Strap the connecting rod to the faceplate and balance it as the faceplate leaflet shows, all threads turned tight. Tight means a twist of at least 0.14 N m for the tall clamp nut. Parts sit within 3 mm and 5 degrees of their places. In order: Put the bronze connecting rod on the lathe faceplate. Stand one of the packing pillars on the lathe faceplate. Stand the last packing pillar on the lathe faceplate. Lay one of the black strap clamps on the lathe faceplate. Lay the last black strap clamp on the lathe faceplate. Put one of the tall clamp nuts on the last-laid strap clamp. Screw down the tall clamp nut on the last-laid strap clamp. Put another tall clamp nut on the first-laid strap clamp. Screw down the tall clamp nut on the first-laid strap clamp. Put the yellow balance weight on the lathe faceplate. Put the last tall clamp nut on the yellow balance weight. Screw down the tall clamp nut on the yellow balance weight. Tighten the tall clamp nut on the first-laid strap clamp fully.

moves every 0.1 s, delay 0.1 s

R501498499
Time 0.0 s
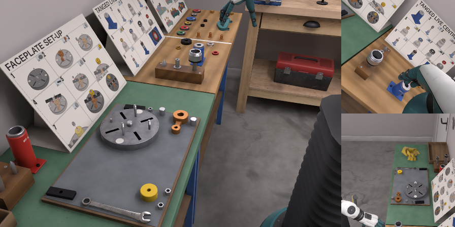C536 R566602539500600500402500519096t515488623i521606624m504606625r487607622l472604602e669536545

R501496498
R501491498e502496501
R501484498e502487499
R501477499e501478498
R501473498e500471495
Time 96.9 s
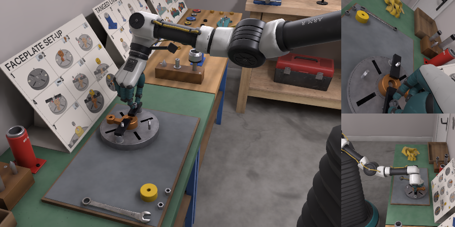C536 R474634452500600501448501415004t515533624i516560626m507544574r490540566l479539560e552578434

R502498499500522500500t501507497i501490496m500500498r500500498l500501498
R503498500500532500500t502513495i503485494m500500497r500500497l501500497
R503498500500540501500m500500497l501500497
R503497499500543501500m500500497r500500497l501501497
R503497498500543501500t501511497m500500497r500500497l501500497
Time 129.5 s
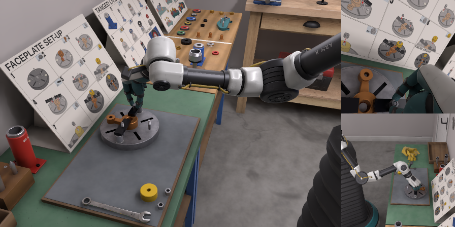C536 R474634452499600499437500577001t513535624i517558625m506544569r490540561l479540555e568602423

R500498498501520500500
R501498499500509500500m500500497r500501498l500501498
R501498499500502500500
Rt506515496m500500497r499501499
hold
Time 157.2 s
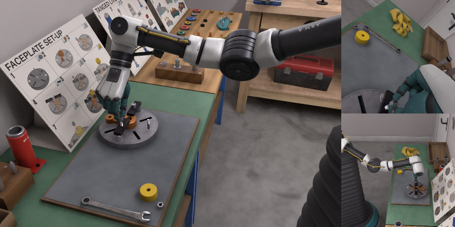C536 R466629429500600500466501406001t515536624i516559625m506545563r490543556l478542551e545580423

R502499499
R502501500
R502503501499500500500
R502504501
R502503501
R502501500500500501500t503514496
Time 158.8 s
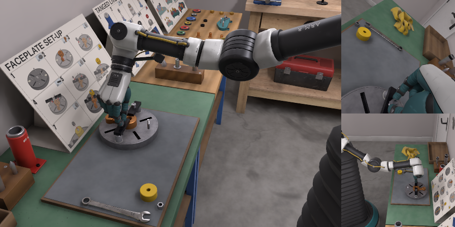C536 R466633430500600499466499406001t517537624i516559625m506545563r490543556l478542551e544580422

hold
hold
R502498499501506500500
R501498499501514500500
R502499499501527500500
R502499499500537500500
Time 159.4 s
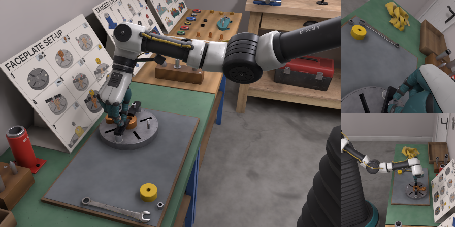C536 R466633430500600500455500411001t517536624i516559625m506545563r490543556l478542551e547583424

R502498498500543500500
R502498498500546501500
R501499498500549501500
R501499497500550501500
R501499497500551500500t501513495
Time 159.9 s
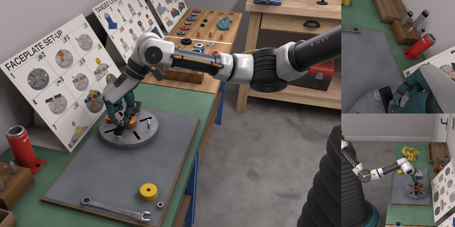C536 R467633429500600500407501463001t516537624i516559625m506545563r490543556l478542551e565595430

R501499497500553500500
R500499497500557500500
R500499498501559500500
R500499498501560500500
R500499498501560500500
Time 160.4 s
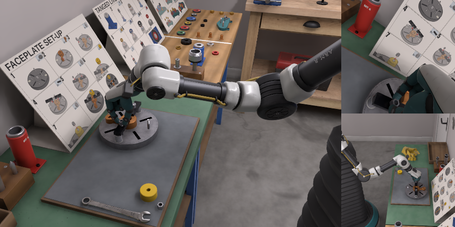C536 R467633429500600499418500558001t515536624i516559625m506545563r490543556l478542551e565606410

R500499498501560499500
R499498498501560499500
R499498498501560499500
R499498498501555499500
R500498498500548499500
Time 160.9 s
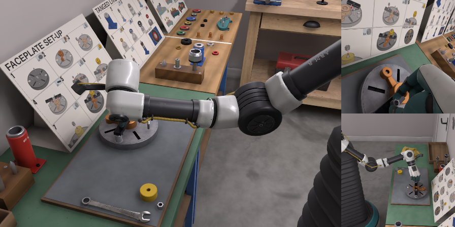C536 R466633429499600500491500600001t514536624i516559625m506545563r490543556l478542551e550600395

R500498498500541499500
R500498498500532500500t505514496
R501498498500518500500
R501498498
hold
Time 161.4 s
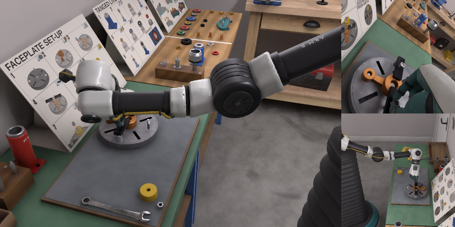C536 R466633429499600501543500590001t514537624i516559625m506545563r490543556l478542551e535583389

hold
R502498499500495499500t504511497i501490497
R503497499500488499500t502504499i501496499
R503498499499475499500t500499500i500501500
R503498499499464500500t499497500i500503500
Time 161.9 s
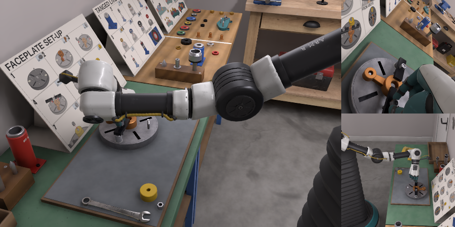C536 R466633429500600501534499594002t515536625i516560625m506545563r490543556l478542551e536585390

R503498499500454500500t499496500i500504500
R503498499500447500500
R502498499500441500500i500501500
R501498500500439500500t500497500m500499504r500498502l500499501
R501498500500438500500t501498500i499500500m500498507r500498506l501498505
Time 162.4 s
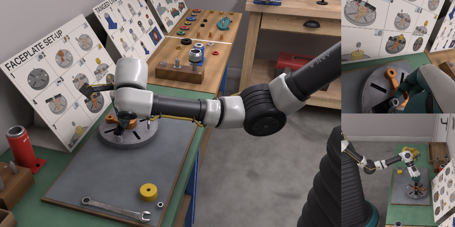C536 R467633429501600500455500589008t514532625i516564625m506545563r490542556l478542551e554603398

R501497499500438501500m500499507r500500505l500499503
R501497499499439501500m500500503r500500503l500498505
R500497499499439500500m500500502r500500502l500499504
R500498499499442500500m500500502r500500502l501499503
R500498499499445500500r500500502l501500502
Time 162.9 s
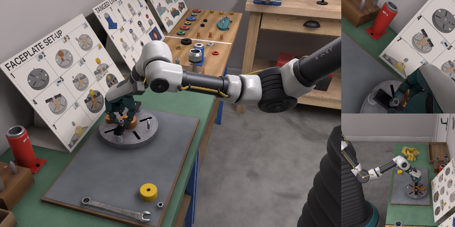C536 R467633429501600501400501501009t515530625i515564625m507543571r490541562l478539558e569601424

R500498500498449500500m500500502r500500502
R500497500498451500500m500500502r500500502l500500501
R500497500499451500500m500500502r500500502
R500497500499453500500
R500497499499461500500r500499501
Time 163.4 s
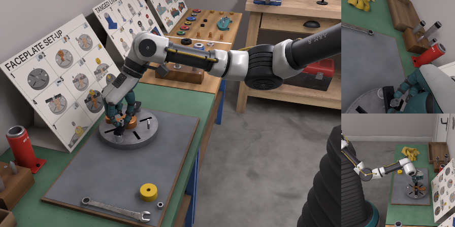C536 R467634430500600501431501428009t515530624i515564625m507543573r490541565l478539559e558590429

R500497498499467500500
R501498498500472500500
R501497500500473500500
R502497499500479500500
hold
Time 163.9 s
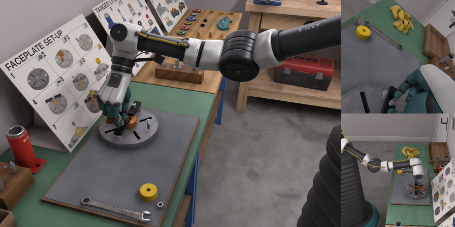C536 R466633430500600500471500404009t515530624i515564625m507543574r490540566l478539559e541577420

R503498498
hold
hold
hold
hold
R503497498
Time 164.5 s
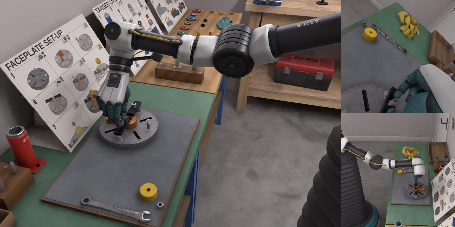C536 R466633430500600500474500403009t515530624i515564625m507543574r490540566l478539559e540576420

hold
hold
hold
R502498498t500505500i500495500
R502497498500501500500
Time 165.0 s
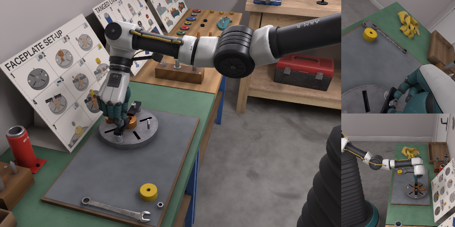C536 R466633429500600500474500404008t515531625i515563625m507543574r490540566l478539559e541577420

R503497498500503500500t500505500i500495500
R503497499500507500500t500505500i501495500
R503498499500514500500t500503499i500497499
R502498499500522500500t501508497i501492497m500500499r500500499l500500499
R502499499500533500500t502513495i502487495m500500497r500500497l501500497
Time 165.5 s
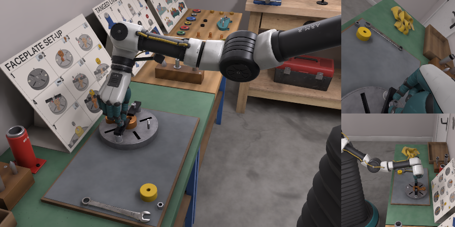C536 R467633429500600500462500408002t514535625i516559626m507543574r490540566l478539559e545581422

R502498499500541500500t503514495i503486495
R503498499500546501500i502486495m500500497r500500497
R502498498500548501500m500500497r500500497l501500498
R502498498500549501500m500500497l501500498
R502498499500551500500t503512496m500500497r500500497l500500498
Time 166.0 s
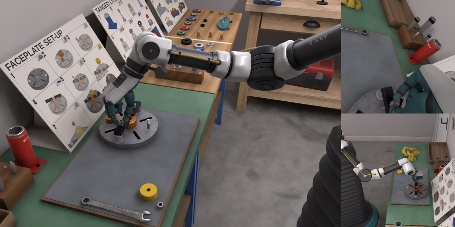C536 R467633429501600500412501453000t514536624i516559625m507544569r490540561l479539556e564593431

R502498499500553500500m500500497r500500497l500500498
R502498499500556500500
R502498499501558500500m500500497r500501498l500501498
R502498499501559500500
R502498499501559499500
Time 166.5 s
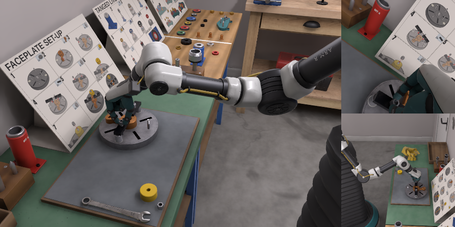C536 R467633429499600499412500547000t515537624i516560626m507544565r491540558l479540552e567606414

R502498499501559499500m500501498r499501499l500501499
R502498499501560498500
R502498498501559498500
R502498498501559498500t500512496r500501499l500501499
R502498498501552499500
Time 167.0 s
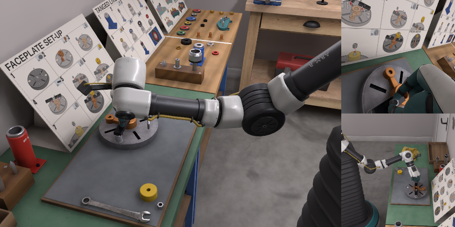C536 R467633429499600499489501599000t516536624i516559625m507545563r490541557l478541551e549599395

R502498498501546499500
R502498498501539499500
R503497499500527499500
hold
hold
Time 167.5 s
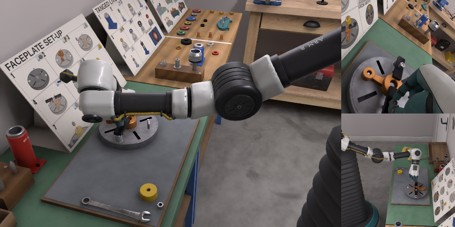C536 R466633429500600500542500591001t516536624i516559625m507545563r490542556l478542551e536585390

hold
R503498499500495500500t500507498i502492498r500501500
R502498499500488500500t500501500i500499500r500501500
R502498499500475500500t500498500i500502500r500499500
R502498499500464500500t499496500i499504500r500499500
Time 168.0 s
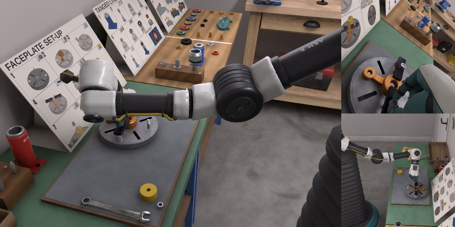C536 R467633429500600500534500594002t517535624i516560626m507545563r490543556l478542551e537586390

R502498499500455500500
R502498500500448500500
R501498500500444501500t500498500m500500502r500500503l500499501
R501498500500442501500t500498500i500501500m500499507r500499504l501498505
R501498499500442501500t499498500m499500506r500499507l500498504
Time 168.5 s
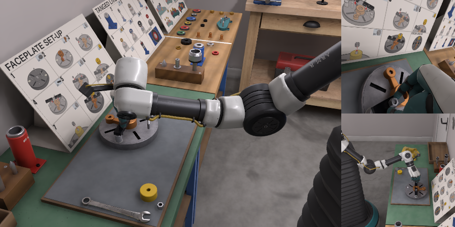C536 R467633429500600500458501591008t516531624i515563626m507545564r490541558l478541551e554603398

R501498499500441501500m499500503l501498504
R501498499500442501500m500498504r500500504l501498503
R501497499500441500500m500499504l501499503
R501497499499443500500m500499504r500500502
R501497499499446500500r500500502
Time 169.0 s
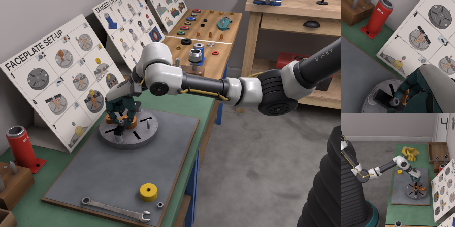C536 R467633429501600501400501508009t515529624i515564626m506543572r490540565l479538558e569602423

R501498500498449500500m500501502l500500501
R500498500498449500500
R500498500498449500500l500501501
R500497500499452501500
R500497500499455501500
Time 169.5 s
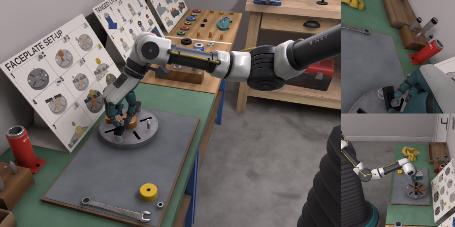C536 R467634429501600500422501438010t515529624i515565626m506543574r490540566l479539559e564593430

R500497499499459500500
R501497497499473500500
hold
hold
hold
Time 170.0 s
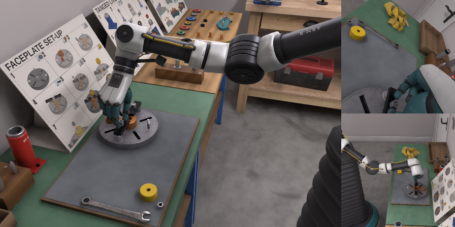C536 R467633429500600499457499410010t515529624i515564626m506544574r490540566l479539559e549584425

hold
hold
hold
R500498499
hold
hold
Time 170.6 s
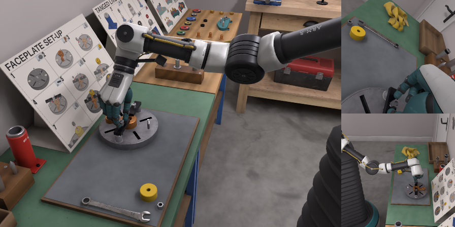C536 R467633429500600499457500410010t515529624i515564626m506544574r490540566l479539559e548584424

hold
R501498499t500505500i501494500
R500498499501501500500
R500498499501504500500i501493500
R501498499501507500500t500504500i500493500
R502498500500514500500t500502499i500496499
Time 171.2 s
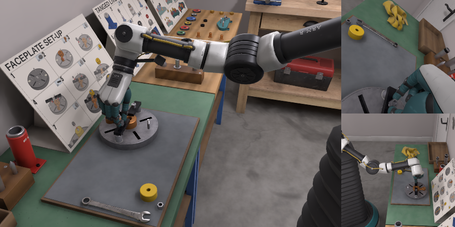C536 R466633429500600500454500411003t515533625i516559626m506544574r490540566l479539559e549584424

R502498500500522500500t500508497i501491496m500500498r500500498l500500499
R503499500500534500500t501513495i502487494m500500497r500500497l500500497
R502498500500543501500t502514495i503485494m500500497
R502498499500549501500t502513496m500500497r500500497l501501497
R502497498500551501500t502512496m500500497r500500497l501501498
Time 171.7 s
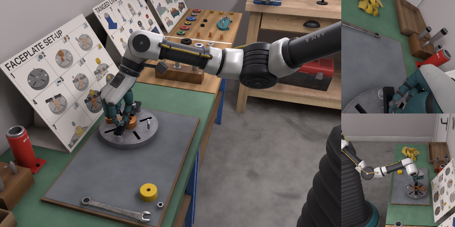C536 R466634429500600500418501443001t515535623i517558626m506544571r490540563l479539557e564594430

R502498498500551500500m500500497l501501498
R502498498500553500500i501485494m500500497r500500497l500500498
R501498498501555500500
R501498498501556500500t504512496m500500497r500500497l500500498
R501498498501556500500
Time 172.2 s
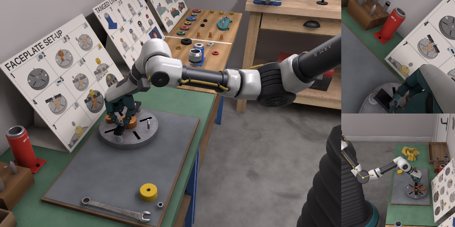C536 R466634429500600499401500516001t514535623i516558626m507544567r491540559l479540554e569603422

R501498498501556500500
R501498498501556499500m500501498r499501499l500501499
R501498498501556499500
R501497498501556499500
R501497497501556499500m500500499r500501499l500501499
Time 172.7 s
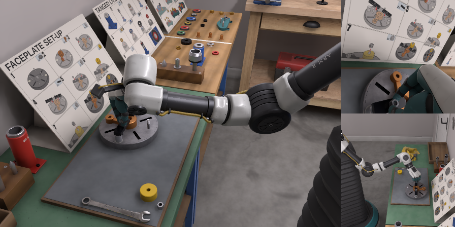C536 R466634429500600499452501588001t515535624i516558625m507545564r490541557l479541552e557604401

R501497497501552499500
R500497498501545500500
R500497498500539500500r500502499
R501497498500529500500
R501497498500516499500
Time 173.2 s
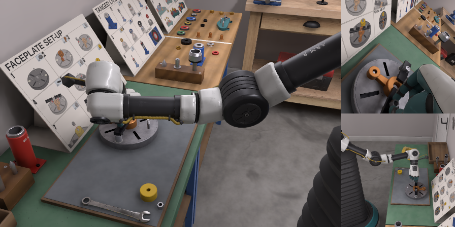C536 R466634429499600500529500596001t514535624i516558625m507545563r490542556l478542551e539588390

hold
hold
hold
R501497498500495500500t503509498i502490497
R502497499500488500500t501503499i501497499
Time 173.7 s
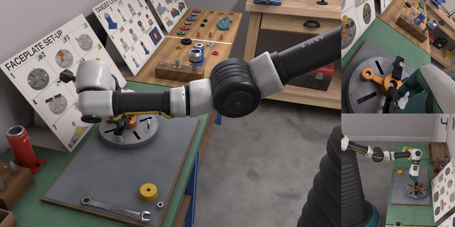C536 R466634429500600501543499590001t514535624i516558625m507545563r490543556l478542551e535583389

R502497499500475500500t500499500i500501500
R502498499500463500500t499496500i499503500
R502498499500454500500t499496500i499503500
R502498500500447500500
R502498500500442500500t500499500
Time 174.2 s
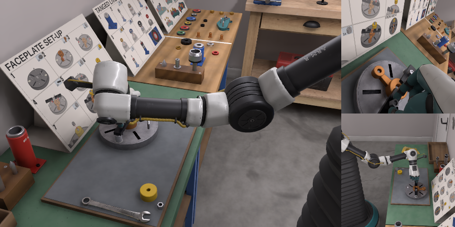C536 R467634429500600500492500600007t514531624i515562626m507545563r490543556l478542551e550600395

R502498500500439500500i500502499m500501503r500499502l500500502
R502498499500438500500t501499500m500500505r500498506l501498505
R501498499499438500500i500502500m500499508r500498504l501496505
R501498499499438500500m500499505r500498506l501498505
R500498499499440500500m499501503r500499505l500500503
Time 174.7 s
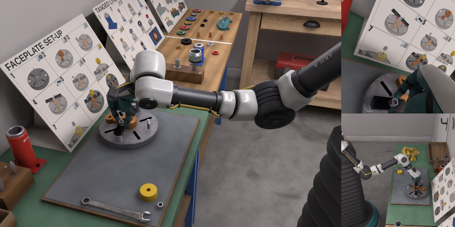C536 R467634429501600501417500556009t515530624i515564625m507544568r490541560l479540555e565606411

R501498499499442500500m499500502l500500503
R500498500499445500500
R500498500499449500500t500500501m500500502r500500501
R500497500498451500500m500500502
R500497500498451500500
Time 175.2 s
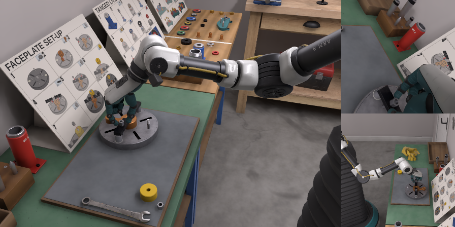C536 R467634429501600502406501467010t515529624i515565626m506544572r490540565l479539559e567597429

R500497500499453500500
R500498499499461500500
R501498498499468500500
R502498499500473500500
R502497500500474500500
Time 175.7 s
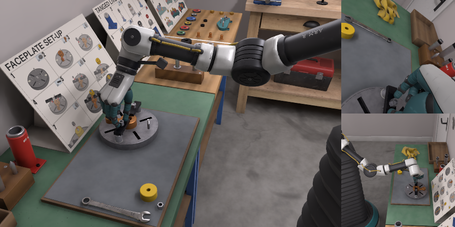C536 R466634430500600500448500414010t515530625i515564626m506544574r490540566l479539559e551586426

R502497499500479500500
R502497497500488500500
hold
R503497499501499500500
hold
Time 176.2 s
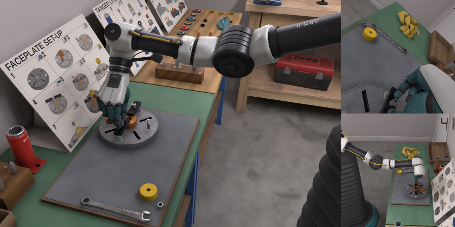C536 R466634429500600500474500403010t515530625i515564626m506544574r490540566l479539559e541576420

hold
hold
hold
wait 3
R503498498500501500500t500506500i500495500
hold
